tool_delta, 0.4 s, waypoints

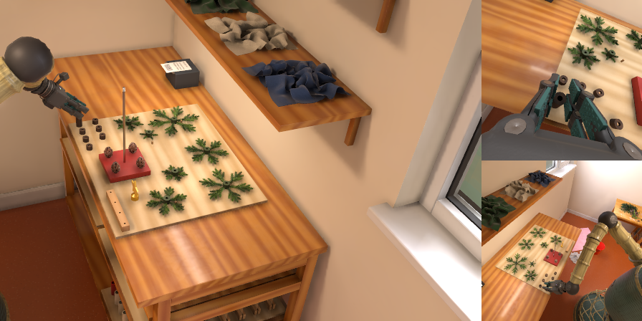R -453 1183 1755, 61 71 36, 51 0 -86, 21. Camera 2084, 7 61 79, 99 -12 0

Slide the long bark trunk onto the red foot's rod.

R540517463499500500479
